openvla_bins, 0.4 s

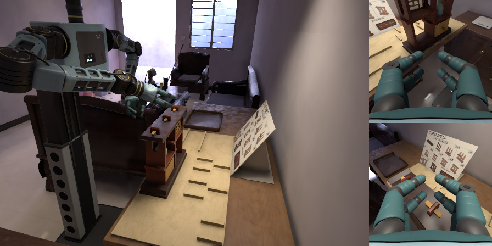R -64 -95 926, 76 23 61, 52 35 -78, 14, tips 19 -15 131, 19 15 131, -19 15 131, -19 -16 131. L -253 -53 1224, 46 70 -54, -85 18 -49, 24, tips 19 20 131, 19 -20 131, -19 -21 131, -19 20 131. Base. Camera 628, 3 -92 -39

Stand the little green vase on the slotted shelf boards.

129 128 128 128 128 128 33 128 128 128 128 128 128 128 128 128 128 128 128 129 128 128 128 128 128 55 128 128 128 128 128 128 128 128 128 128 128 128 128 128 128
